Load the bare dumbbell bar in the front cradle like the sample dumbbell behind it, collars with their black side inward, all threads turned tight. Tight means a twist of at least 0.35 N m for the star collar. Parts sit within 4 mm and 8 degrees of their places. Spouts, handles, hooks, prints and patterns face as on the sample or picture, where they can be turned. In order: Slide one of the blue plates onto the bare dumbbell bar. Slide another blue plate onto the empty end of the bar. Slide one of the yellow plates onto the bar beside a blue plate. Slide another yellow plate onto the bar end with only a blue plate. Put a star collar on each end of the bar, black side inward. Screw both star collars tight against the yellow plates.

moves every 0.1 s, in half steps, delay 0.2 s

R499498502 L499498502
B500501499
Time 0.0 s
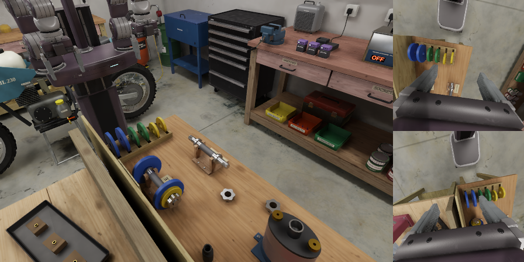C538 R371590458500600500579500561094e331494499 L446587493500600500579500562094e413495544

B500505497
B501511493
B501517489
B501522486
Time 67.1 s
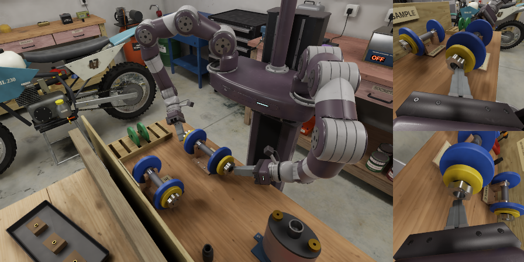C538 R477669446523563426475430433000e449565490 L526666394414534537547525585000e569585343

R536494522 L460504479
R534480521 L462486480
R529470516 L468470485
R516462506 L480458495
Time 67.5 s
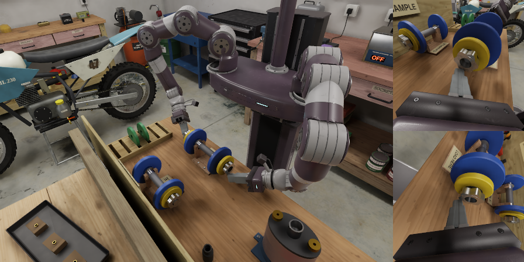C538 R483668450523563426475430433000e450565496 L519668389414535537547525585000e561584344

R506460499 L498452507
R495462487 L517458519
R485470479 L527470528
R481480474 L535488535
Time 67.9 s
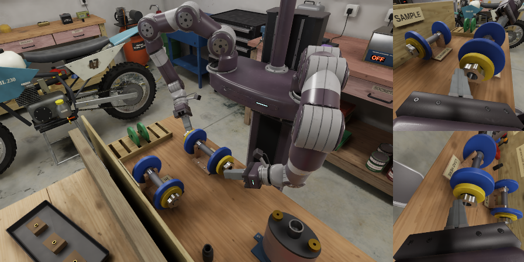C538 R484662451524563426475431432000e451560497 L518661389414536537547525585000e558577345

R479492472 L539508540
R479504474 L534530537
R479516474498500500500 L517546527
R484530477 L496548509
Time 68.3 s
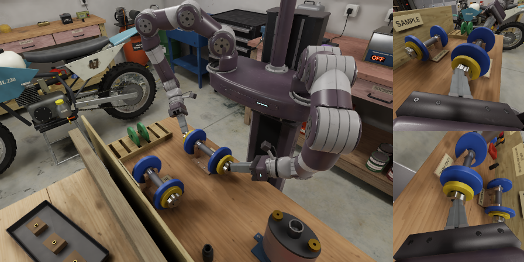C538 R479658446524563426475430433000e450555490 L525660394413534536546526585000e567580343

R489540482 L483546496
R504542493 L468534485
R516538500 L460516479
R525530508 L460496479
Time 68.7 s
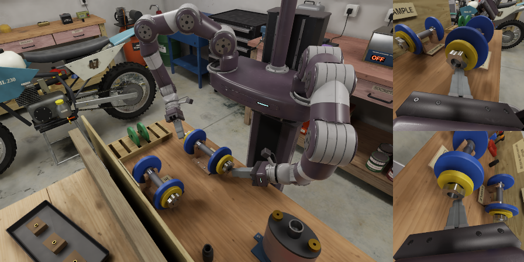C538 R476665444524562426475430433000e449561487 L523669393414534537547525585000e565587344

R532522515 L462482480
R537512518 L471466491
R538500520 L485454499
R538486520 L507452513
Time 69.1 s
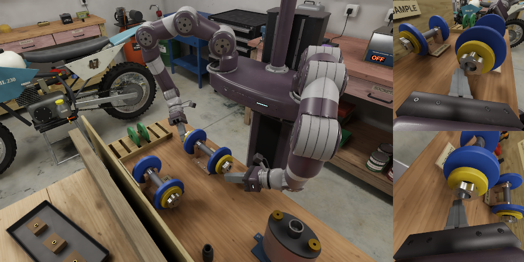C538 R480670446524563426475430433000e449566491 L516666389414535537547525585000e557581346

R533474517 L524460521
R525466508 L534476531
R515462501 L540494538
R504462493 L539518540
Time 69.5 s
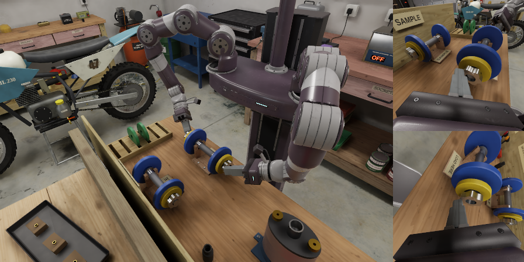C538 R485665450524563426475430433000e451563497 L519658391413535536545526585000e560575345

R494466485 L529536534
R484476477 L509546520
R476486471 L493548506
R474500471 L478540493
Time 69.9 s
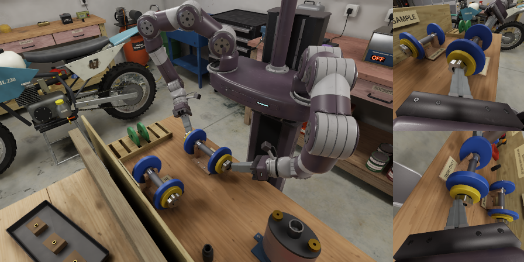C538 R483659448524563426476431432000e451556492 L525663396413534537546525585000e566583344

R474512471 L465528484
R479524474 L462512480
R487528481 L465500484
R498522490 L477496491
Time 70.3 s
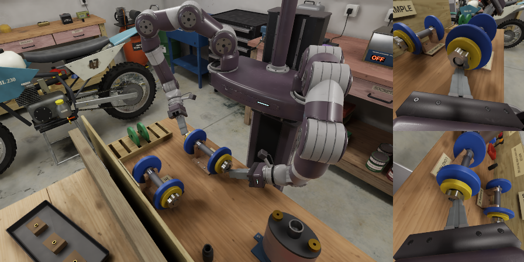C538 R478660444525562426475430433000e450556487 L521669393414535537547525585000e561586346

hold
L495498505
hold
hold
